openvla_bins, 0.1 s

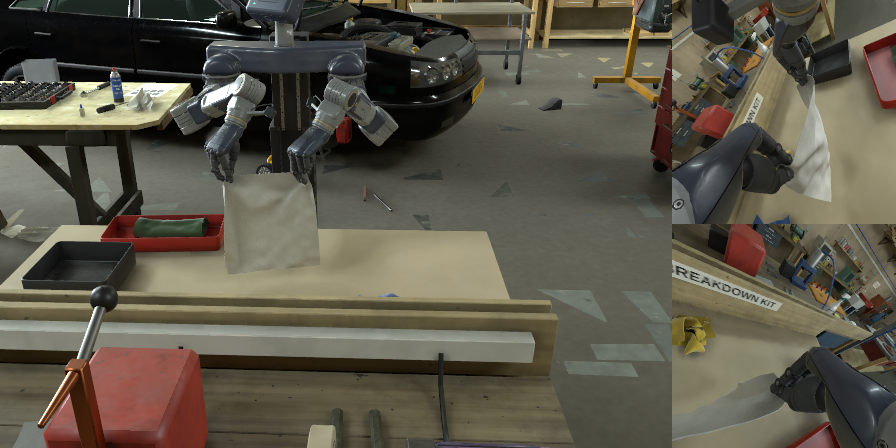R -284 -123 1731, 1 90 43, -62 35 -71, 0, tips 17 49 123, 26 47 125, 6 52 126, -10 43 56, -22 42 51. L -87 -119 1721, 1 90 43, 82 -25 51, 0, tips 15 -40 124, 24 -48 125, 6 -47 125, -10 -43 56, -22 -42 51. Base. Camera 1744, -1 -90 -43

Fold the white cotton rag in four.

128 128 128 128 128 128 0 128 128 128 128 128 128 128 128 128 128 128 128 128 128 128 128 128 128 128 128 128 0 128 128 128 128 128 128 128 128 128 128 128 128 128 128 128 128 128 128
